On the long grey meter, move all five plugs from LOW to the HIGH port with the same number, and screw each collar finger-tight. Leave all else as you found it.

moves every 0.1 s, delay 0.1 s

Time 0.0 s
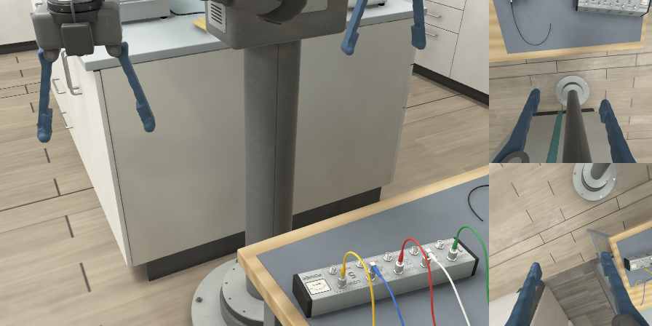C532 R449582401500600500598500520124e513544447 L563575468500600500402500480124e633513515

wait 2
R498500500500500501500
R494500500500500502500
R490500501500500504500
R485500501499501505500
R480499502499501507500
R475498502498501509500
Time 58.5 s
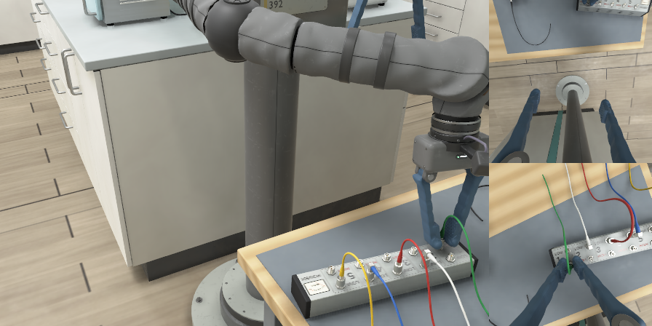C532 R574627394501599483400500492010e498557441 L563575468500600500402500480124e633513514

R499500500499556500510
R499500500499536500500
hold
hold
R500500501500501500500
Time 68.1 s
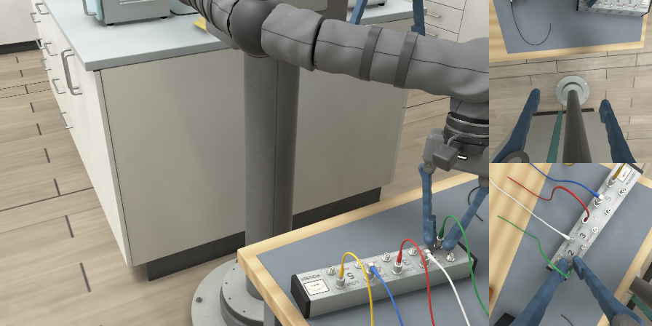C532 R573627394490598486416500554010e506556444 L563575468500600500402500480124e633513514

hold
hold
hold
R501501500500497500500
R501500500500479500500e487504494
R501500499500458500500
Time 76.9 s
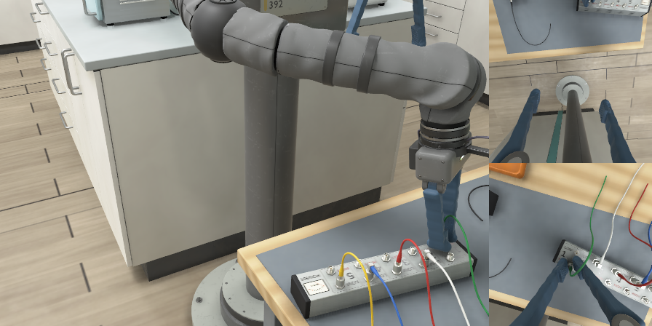C532 R574627394511598487424500435010e492556439 L563575468500600500402500480124e633513515

R498500499500582500500
R498500500500583500500
R499500501500580499500
R499500501500568499500
R500500501500552499510
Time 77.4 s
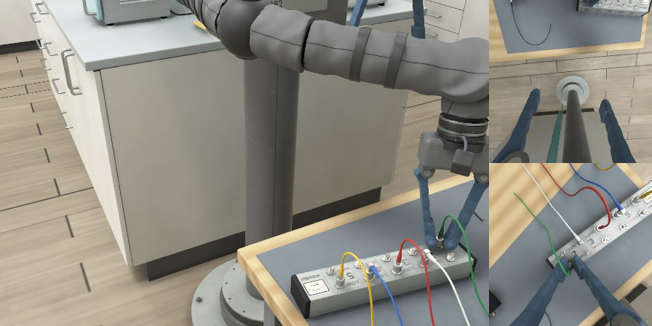C532 R573627394495598484404500528010e501556442 L563575468500600500402500480124e633513514

R501500501500532500500
hold
hold
R500501500500498500500
R500501500500479500500e487504494
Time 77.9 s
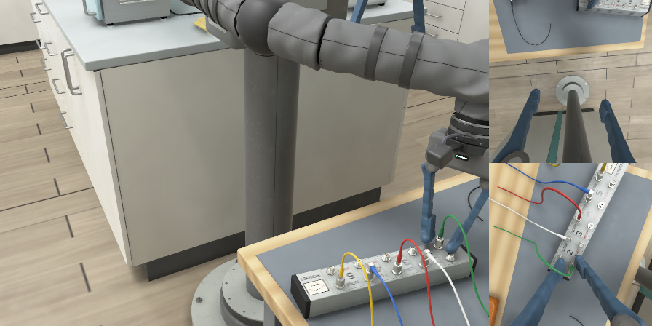C532 R573627394489598486421500561020e509556446 L563575468500600500402500480124e633513515

R501500499500458500500
R502500499500438500500
R502499499500426499500
R502500501500420499500
R502500501500418499500
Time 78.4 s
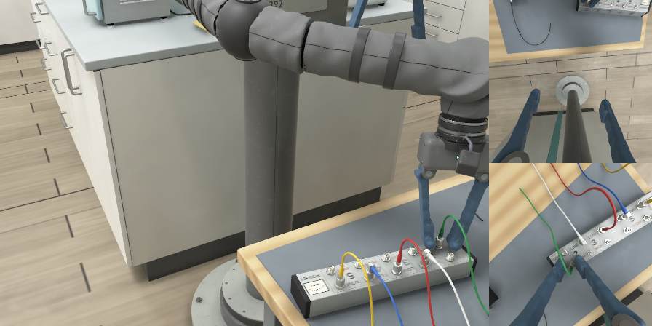C532 R574627394499598483400499500020e501557442 L563575468500600500402500480124e633513515

R502500502500418500500
R502500501500420500500
R501500501500432500500
R501500501500448499480
R501500501500468499500
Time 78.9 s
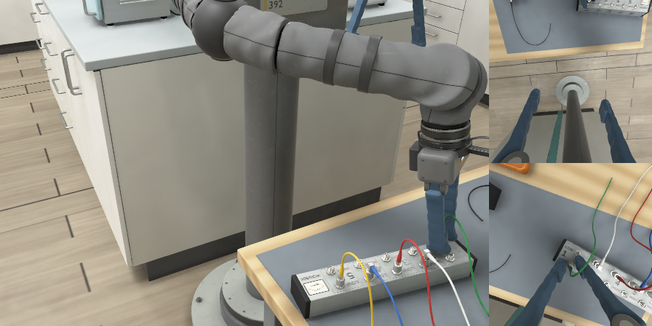C532 R575627394514599491450500414020e492555439 L563575468500600500402500480124e633513515

hold
R500500500
hold
hold
R500500500500503500500
R500500499500521500500
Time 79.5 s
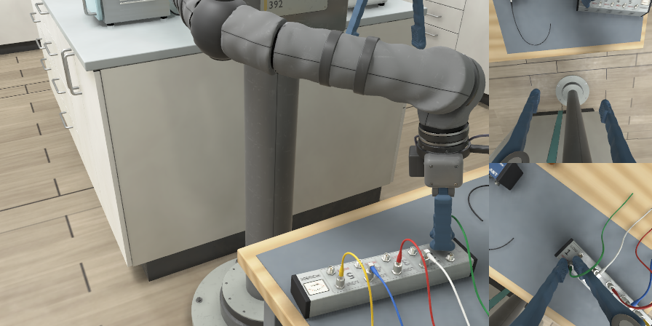C532 R575627395516598494468500405010e491555439 L563575468500600500402500480124e633513515

R499500499500542500500e501505501
R499500499500562500500
R498500499500574500500
R498500499500580500500
R498500499500582500500
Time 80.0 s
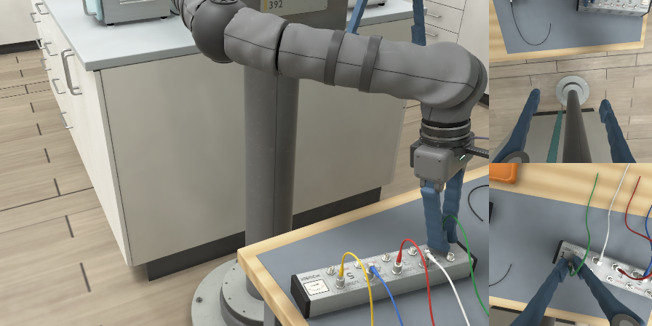C532 R574627394511598486424500435010e492556439 L563575468500600500402500480124e633513515

R498500500500583499500
R499500501500581499500
R499500501500568499500
R500500501500552500510
R501500501500532500500
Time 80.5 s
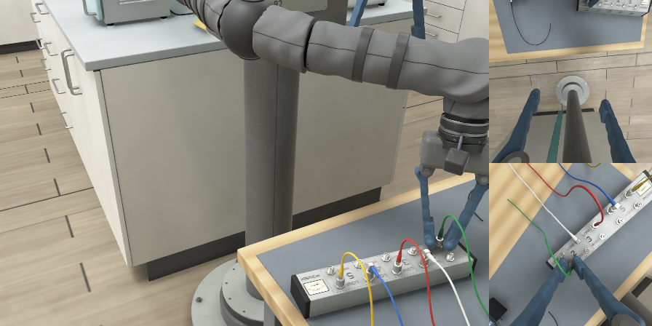C532 R573627394492598484410500544010e506556444 L563575468500600500402500480124e633513514

hold
hold
hold
hold
R500501500500496500500
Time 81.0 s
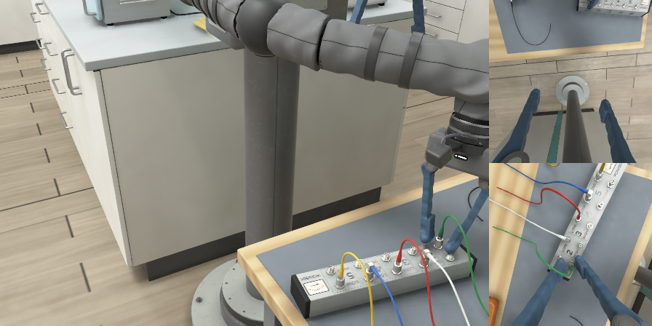C532 R573627394489598486421500561021e509556445 L563575468500600500402500480124e633513515

R501501499500479500500
R501501499500458500500
R502500499500438500500
R502500500500426500500e463502485
R502499500500420500500
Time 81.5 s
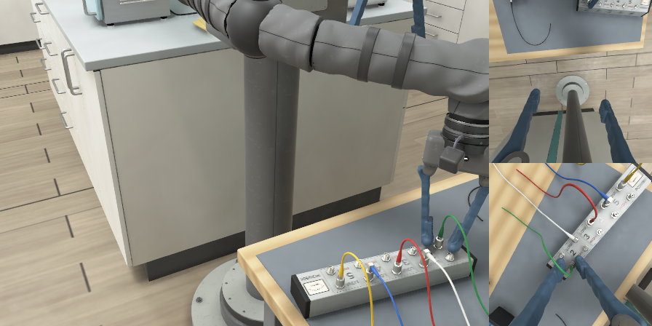C532 R574628394494598483405500531021e504556443 L563575468500600500402500480124e633513515

R502500501500418500500
R502500501500417500500
R502500501500420499500
R501500501501432499500
R501500501501448499480
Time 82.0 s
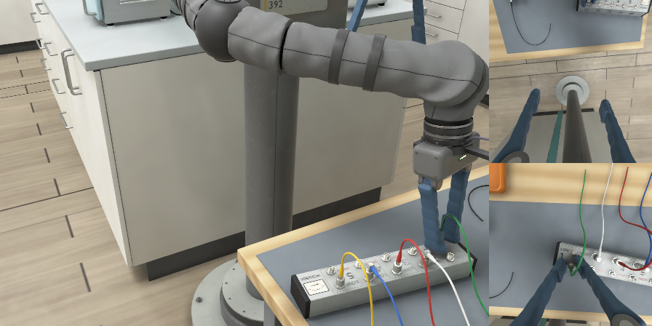C532 R575627394513599489436499423021e491556439 L563575468500600500402500480124e633513515

R500500501500468499500
hold
R500500500500494500500
hold
R500500500
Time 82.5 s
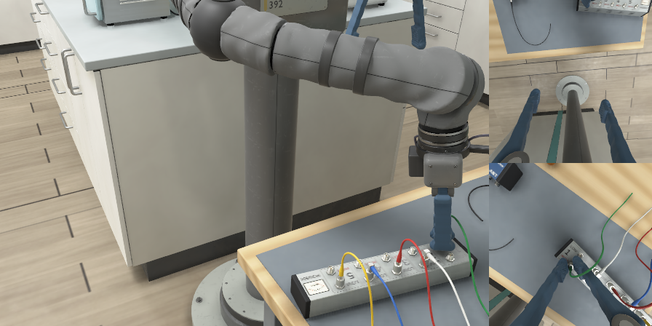C532 R575627395517598494468500405010e491555439 L563575468500600500402500480124e633513515

hold
hold
R499500499500521500500
R499500499500543500500
R498500498500564500500
R498500499500575500500e512505504
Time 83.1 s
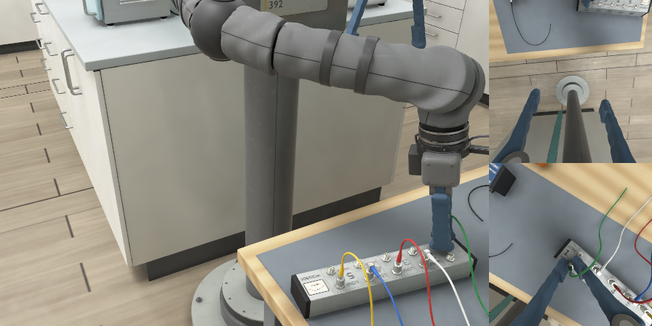C532 R575627394515598492453500412010e491555439 L563575468500600500402500480124e633513515

R498500499500580500500
R498501500500582500500
R498501500500583500500
R499501501500580500500
R499501501500568499500
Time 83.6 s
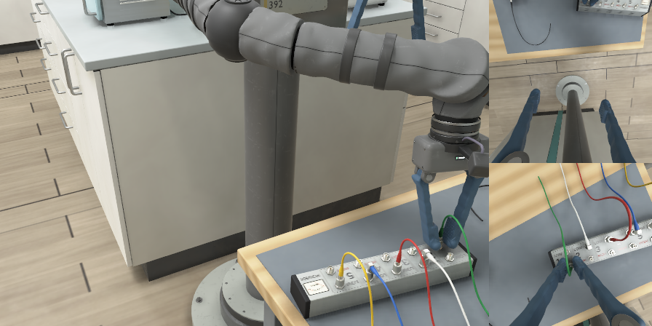C532 R573627394498598483400499508010e501557442 L563575468500600500402500480124e633513514

R500501501500552499510
R501501501500532499500
hold
R502501500500506500500
hold
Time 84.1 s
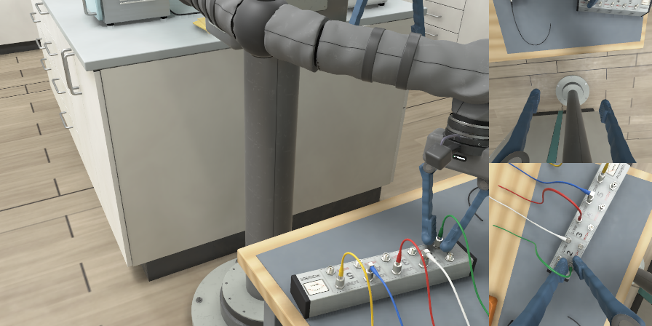C532 R573627394489598486420500560010e508557445 L563575468500600500402500480124e633513514

hold
R501501500500496500500
R501501499500478500500
R502501499500457500500
R502501499500437500500
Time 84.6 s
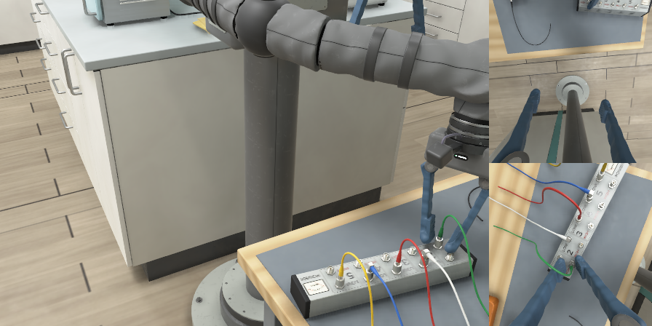C532 R573627394490598486418500558020e508557445 L563575468500600500402500480124e633513515

R502501500500426500500
R502500501500420500500
R502499501501418500500e469501489
R502499501501417500500
R502500501501420499500
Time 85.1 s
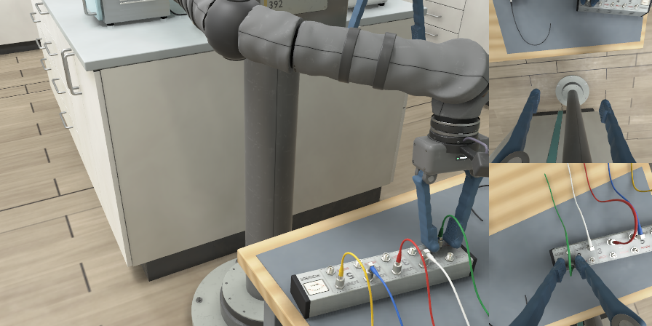C532 R574628394505598483405499468020e495556440 L563575468500600500402500480124e633513515

R501500501500432499500
R501500501500448499480
R501500501500468499500
hold
hold
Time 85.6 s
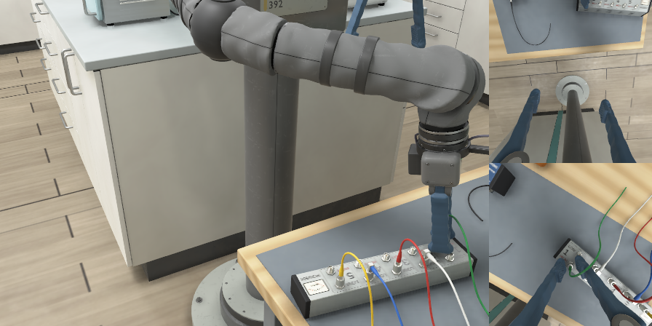C532 R574627394516599494463500407020e491556439 L563575468500600500402500480124e633513515

R500501500500498500500
hold
R500500500500503500500
R499500499500521500500
R499500499500543500500
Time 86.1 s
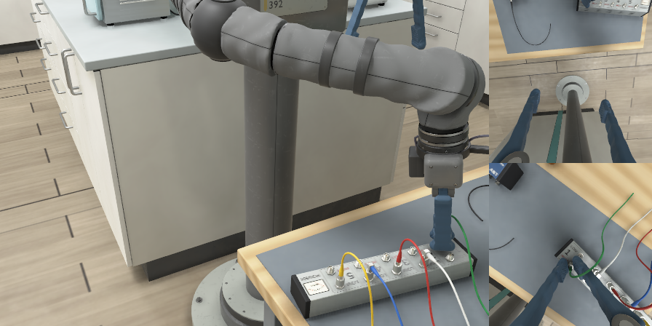C532 R575627395517598495467500406010e491556439 L563575468500600500402500480124e633513515

R499500498500563501500
R498500498500574501500
R498501499500578500500
R498501500500578500500
R498501500500573500500e527505510
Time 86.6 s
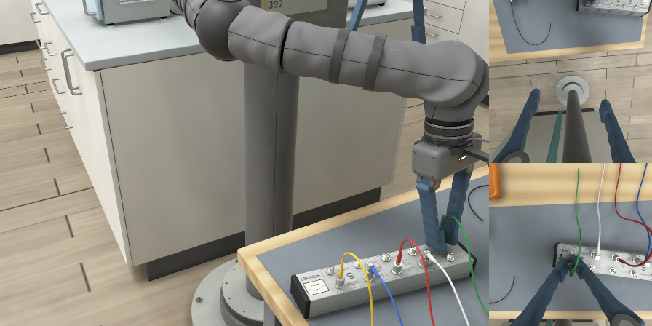C532 R574627394508599485412500453010e494556440 L563575468500600500402500480124e633513515

R499501501500565500500
R500501501500555500500
R500501501500546500500
R501501501500537500500
R501501501500530500500
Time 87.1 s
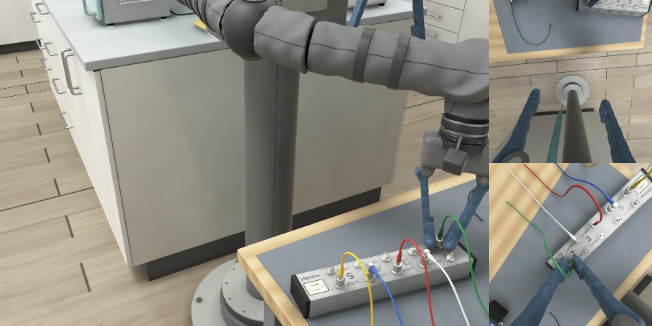C532 R573627394493599484407500537010e504557443 L563575468500600500402500480124e633513514

R501501501500520500500
R502500501500512499500
hold
hold
hold
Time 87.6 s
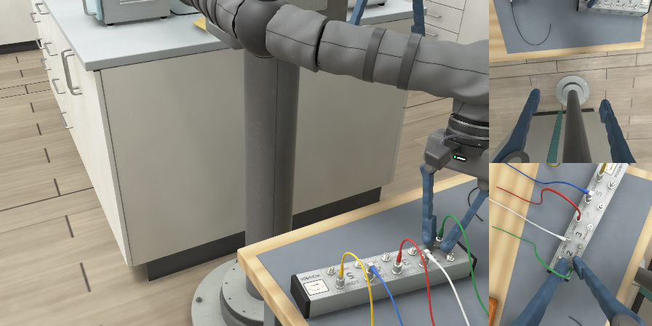C532 R573628394489599487421500561010e508557445 L563575468500600500402500480124e633513515

hold
R500500500500500500500
hold
hold
hold
R500500500500500500511
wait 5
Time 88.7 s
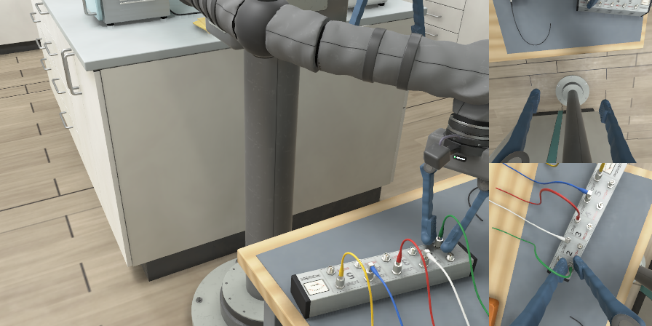C532 R573627394489598486421500562021e508557445 L563575468500600500402500480124e633513515

R501499500500492500500
R502492499500472500500
R503481499500451500507
R503466499500434500500
R501455499501432500500
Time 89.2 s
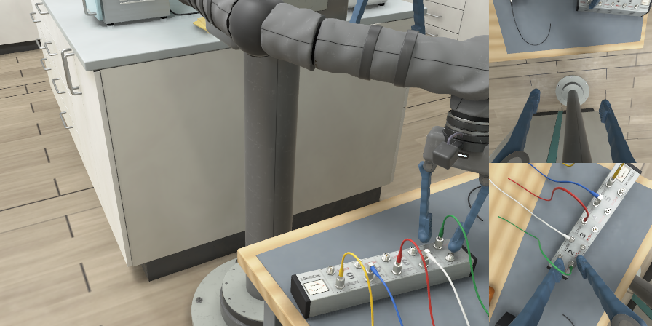C532 R573625394492598484410500543028e505555444 L563575468500600500402500480124e633513515

R497448496502443500500
R490452489504460500500
R480466477506478501500
R475486471506490501500
R478507474506496501500
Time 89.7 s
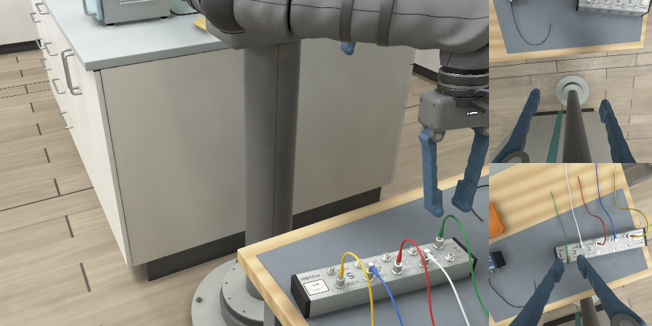C532 R570607390503599487404500473028e495544440 L563575468500600500402500480124e633513515

R485522484504499501500
R493528492
R497525497
R499516498
hold
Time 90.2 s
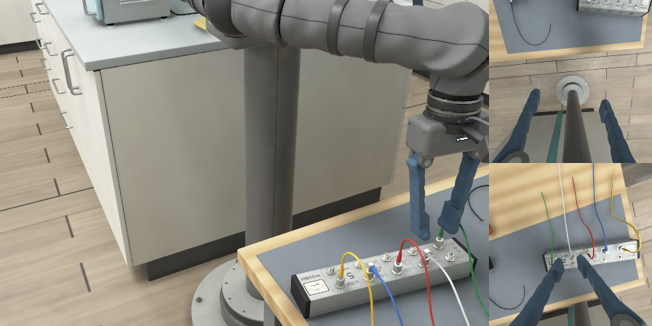C532 R565614384503600492404500471028e497547440 L563575468500600500402500480124e633513515

R500503499500500500500
R500501500
hold
hold
R499510500500502500492
R499521500500507500500
